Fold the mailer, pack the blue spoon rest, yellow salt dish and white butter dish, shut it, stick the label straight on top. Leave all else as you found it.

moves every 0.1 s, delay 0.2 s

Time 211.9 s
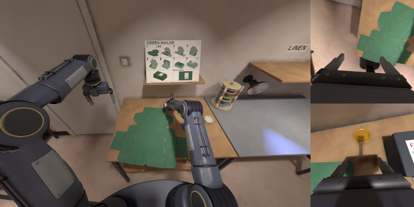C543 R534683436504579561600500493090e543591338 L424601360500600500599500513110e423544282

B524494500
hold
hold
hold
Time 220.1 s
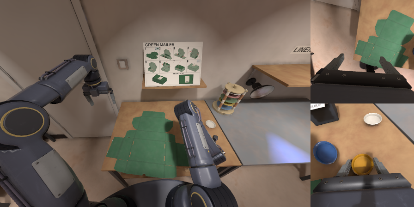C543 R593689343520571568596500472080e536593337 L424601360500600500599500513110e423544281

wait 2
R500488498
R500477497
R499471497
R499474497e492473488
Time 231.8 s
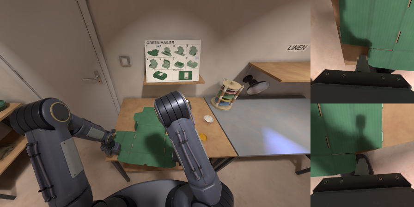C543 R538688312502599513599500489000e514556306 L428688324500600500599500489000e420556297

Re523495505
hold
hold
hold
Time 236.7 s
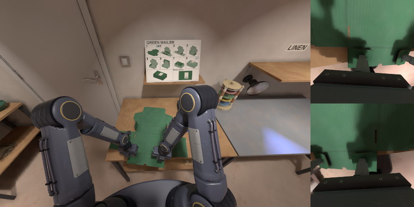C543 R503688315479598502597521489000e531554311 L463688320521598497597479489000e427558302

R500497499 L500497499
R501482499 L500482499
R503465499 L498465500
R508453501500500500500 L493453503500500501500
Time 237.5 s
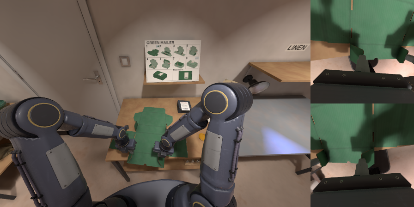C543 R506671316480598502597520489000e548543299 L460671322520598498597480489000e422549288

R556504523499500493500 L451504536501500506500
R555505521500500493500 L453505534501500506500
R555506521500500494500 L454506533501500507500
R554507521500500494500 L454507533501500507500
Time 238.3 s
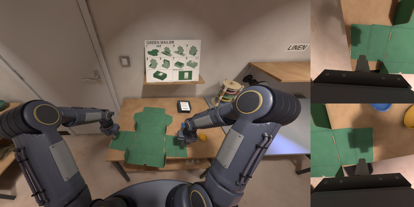C543 R548671334496600500599504489000e567545297 L423671348504600499599496489000e414557294

R518539501 L483539505
R507530499 L492530500
R503522499 L498522499
R500511499 L501510499
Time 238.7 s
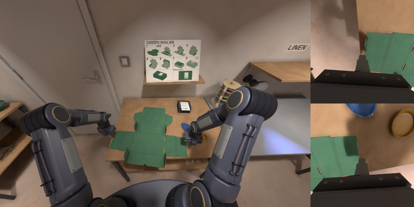C543 R562688336500600499599500489000e570557311 L411688354500600499599499489000e410570304

hold
R500502499500500500510 L500499499
R500501500500500500505
hold
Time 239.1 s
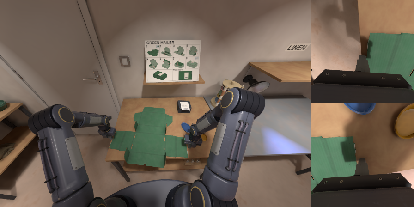C543 R562691337500600500599500489000e569558313 L411691354500600500599500488000e410571306

hold
hold
R494500499500500499500 L503500499500500501500
R489500500500500497500 L506500499501500503500
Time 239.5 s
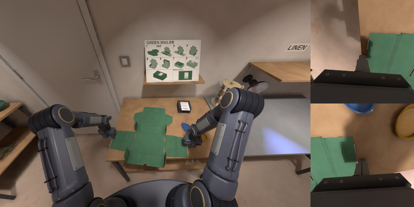C543 R562691337500600500599500489000e570558313 L411691354500600500599500488000e410571305

R489500500 L506500499
R494500499 L505499499500501501500
R496496499 L504496498
R495490499500500501500 L505490498
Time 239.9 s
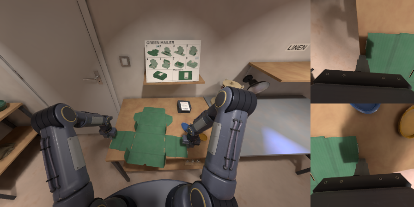C543 R560691337503600500599497489000e565558314 L412691354497600500599503489000e413570306

R494483500 L506483498
R491478500 L509479498
R487476501 L513477498
R486479501 L515479498
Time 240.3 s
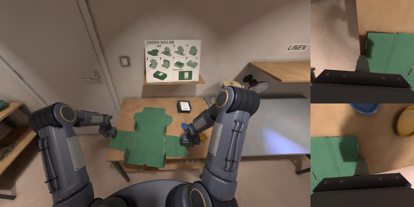C543 R559687336504600499599496488000e565554310 L413687354496600500599504488000e414566304

R497494500501500503500 L504493499500500497500
R509510499501500504500 L492510501499500496500
R512525499500500504500 L489525501499500496500
R507529499500500504500 L494530500500500496500
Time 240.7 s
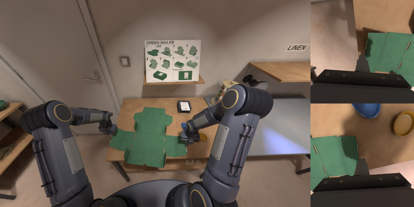C543 R556681337503600499599497488000e565551306 L415681354497600500599503488000e415563302

R500521499501500503500 L500521499500500497500
R494507499501500504500 L505506498500500496500
R490493499501500511500 L510492498499500489500
R487484500502500519500 L514484497498500480500
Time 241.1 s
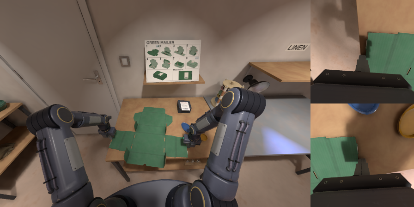C543 R559691337498600500599502488000e569558312 L412691354502600499599498488000e410571305

R483478501503500525500 L519479497497500475500
R478477502504500525500 L525478497497500475500
R471480503503500521500 L532481496498500479500
R465484504503500515500 L537485495498500484500
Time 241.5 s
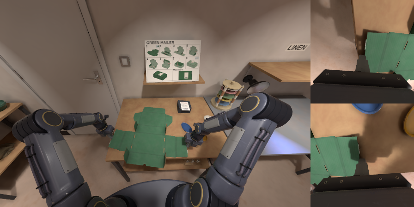C543 R557686337478597502597522488000e586559303 L414686354522597497597478489000e400573300

R467483504501500509500 L533484496499500491500
R471478502501500505500 L529478496500500494500
R471474501501499504500 L530474495500500495500
R469473502501499505500 L532472495499500495500
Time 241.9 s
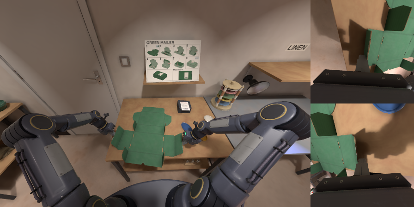C543 R544677339457590505589543489000e594560296 L427677352543590495590457490000e397572296

R466476503500500505500 L534475495499500495500
R464479503500500505500 L537479495499500496500
R462486503 L537486495
R460490503500500501500 L540490494
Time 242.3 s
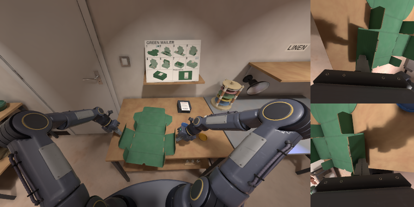C543 R534668340453588505587548490000e590556295 L438668351548588494587452490000e399567294

R460497504500500498500 L539497494501500501500
R462502503500500496500 L537502495501500503500
R465506503500500494500 L533505495501501505500
R472507502499500494500 L528506496501500506500
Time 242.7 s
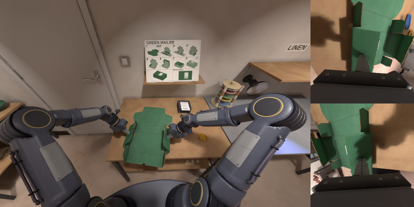C543 R518664342452587505587549490000e583555300 L453664349549587494587451490000e405563295

R484505501 L516504497501500504500
R494502499500500498500 L507502498500500502500
hold
hold
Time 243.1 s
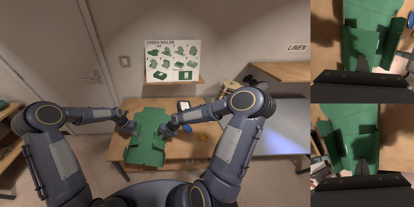C543 R507666343458590505590543489000e570553307 L465666348543590495590457489000e413561298

hold
R501481499 L500481499
R501462499 L500462499
R501453499e509483470 L501452499
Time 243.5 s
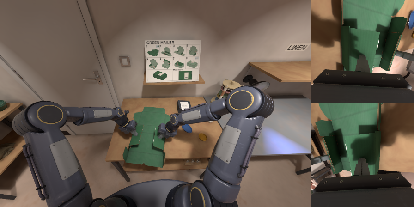C543 R506666343458591505590542489000e570552305 L465666348542590494590457490000e413560297

R500460500500498500515e507489477 L501460498501501500510
R497480506502488497500 L504480491502509502508
R493499512504476495534 L508498482504517504516
R491511516506466492500 L512509474506524505500
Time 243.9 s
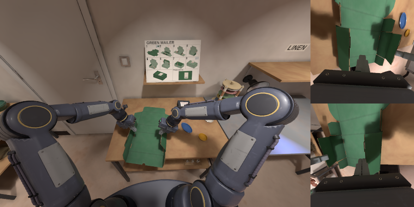C543 R507649343459591504591542491000e572547296 L465649348542591495590458488000e414553290

R491513517507463491540 L514512471508527506519
R491513517508462491539 L514513468509529506500
R491513519508461491540 L514513467509530506528
R491513519508462491529 L514512469508529506500
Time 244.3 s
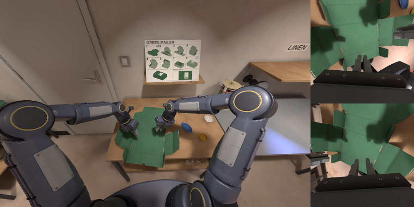C543 R503652349468595496590532531029e568552306 L469652339534594491585465460006e416552289

R491512520508462490533 L515512470508530507509
R491512520508462490500 L515513470508530507500
R491514520508463491519 L515514470508529506506
R492524518507466492500 L514519472508528506500
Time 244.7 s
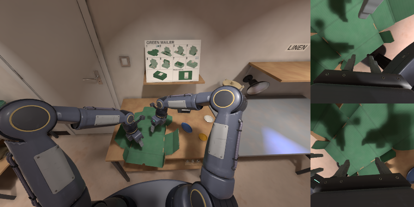C543 R499659358486599493557513581090e558561319 L476658325519598491558482420043e423549289

R493536516506471493500 L515525475508529506500
R496548510504481495500 L514533481507527506500
R499551503e488529519 L513537487506522505500e535513525
R500546499e493527516 L512539490505519504500
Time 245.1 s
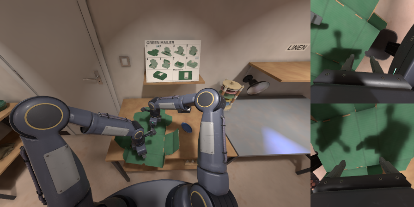C543 R496668365498600498519503598105e551568326 L481666315509600496526494404049e430549292

R500536499501500500500 L510537491505517503500
R500523499 L508531494504515503500
R500513499 L506523495504511502500
R500507499 L504512497502506501500
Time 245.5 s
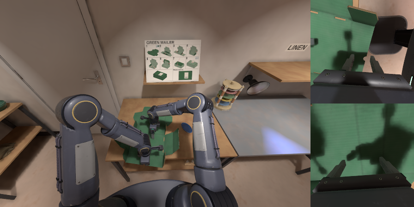C543 R496687366500600499513501599105e547579332 L486681310503600502497502400049e446555301

R500506499 L501504498
R500507499
R500509499
R500510499
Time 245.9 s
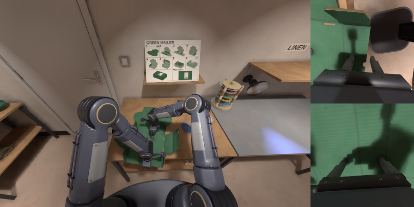C543 R496691366500600500512500599105e546581334 L488688310501600505487505401049e455558303

hold
hold
L499506503
L499511505
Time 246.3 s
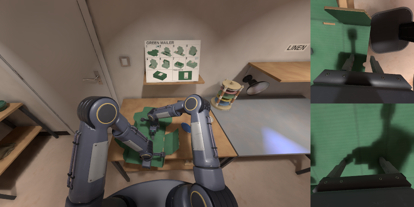C543 R496691367500600500512500599105e545581334 L488688310501600505487505401049e455558304

L499510506
L500504505
R500510498 L500501506501500500500
R500510497 L500501507
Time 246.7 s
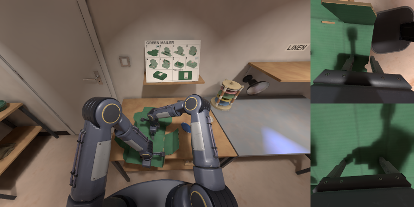C543 R496691367500600500512500599105e545581334 L487691312501600504487505401049e457560306

L500500506
R500510496 L500498506
L500494506503500500500
L500488506506500499500
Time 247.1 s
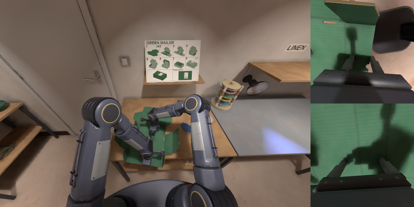C543 R496691367500600500512500599105e546581334 L487691313501600504487504401050e456561307

R500510496 L501482507509500499500
L501479509510500498500
R500510497 L502478511510500496500
L502478514508500494500
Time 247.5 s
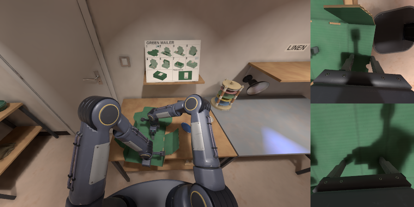C543 R496691367500600500513500599104e546581334 L487685314502599512487512402051e458554300

L503479519505500492500
R500510498 L503483519501500491500
L504487523498500491500
R501510499 L504493525495501491500
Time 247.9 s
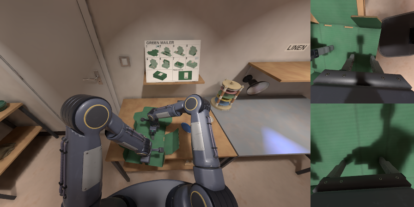C543 R496691367500600500513500599104e545581334 L488678319510598519489520403049e454550295

L505502525487502495500
L506508521481503498471
L505506508485503498500
L501502495494502499460
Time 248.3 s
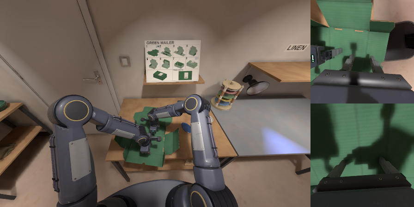C543 R496691367500600500513500599104e546581334 L491677329519598507489509401049e435557303

L499500487500501500460
L498500487500500500460
L498500490
L499499495
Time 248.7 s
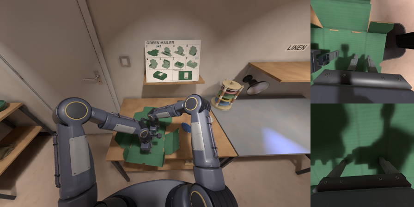C543 R496691367500600500513500599104e546581334 L491678328520598497486500401019e428565309

L500500498
hold
L500500499
hold
hold
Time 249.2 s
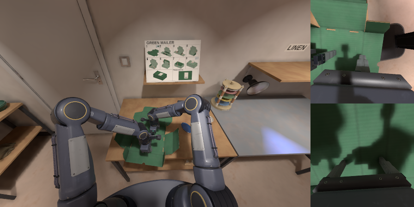C543 R496691367500600500513500599104e546581334 L491678326521598497487499401000e428564308

L498502490504500504524
L495505480507500508540
L494507471510499511540
L493510470511499512540
L494517477509499510540
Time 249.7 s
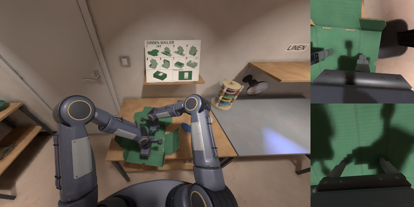C543 R496691367500600500513500599104e546581334 L489680319512599505487506401005e440557304

L496524488505499506540
L498525496502500503533
L500519499e526511504
L500510501e511507504
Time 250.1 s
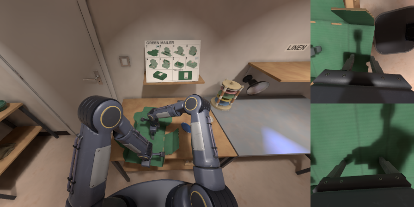C543 R496691367500600500513500599104e545581334 L487687313502599514487514402055e460554299

hold
hold
hold
L501501503
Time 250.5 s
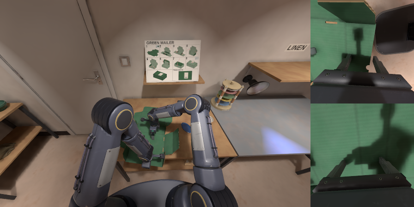C543 R496691367500600500513500599104e546581334 L487691313502599514486514402066e468557300

L502502507
R500510497 L502501508
L501499509
R500510496 L500493506501500499500
L500486506502500499500
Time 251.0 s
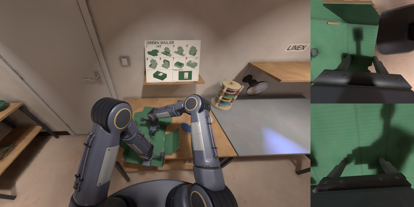C543 R496691367500600500513500599104e546581334 L488692315502599514486514402067e466558302

L501480508504499499500
R500510497 L501478511504500498500
L502476514504500495500
R500510498 L502476518503500492490
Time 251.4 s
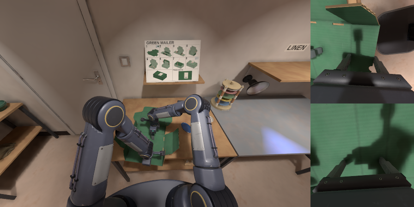C543 R496691367500600500513500599104e546581334 L488687316502599515487515402068e461556300

L504478523502499489500
L505483527500500488482
L506493529493501491500e451522520
L506503526484503495500e454539532
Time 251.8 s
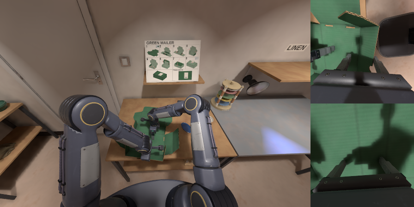C543 R496691367500600500513500599104e546581334 L489678323514598517489518402067e443553300

R501510499 L505507515483503497470e468538528
L502503502
L500500493498500499464
R501510497 L500499492
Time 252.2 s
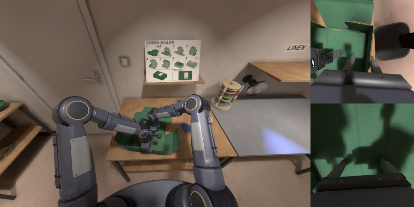C543 R496691367500600500513500599104e546581334 L491678330520598499487501401036e430564308

L500499494
L500499496
L500499496
hold
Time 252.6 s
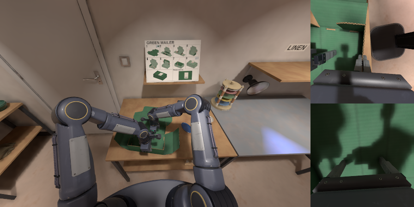C543 R496690367500600500513500599104e546581334 L491678326521598497487499401003e429564308

hold
hold
R501496498 L501501498
R503483500500501500500 L501503498
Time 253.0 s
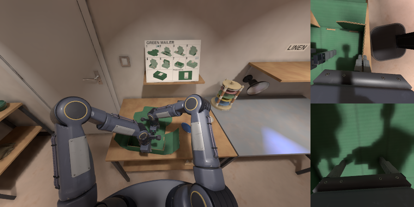C543 R496690367500600500513500599104e546581334 L490678326521598498487501401002e430563307

R516475503
R531478504
R542487504
R545493505
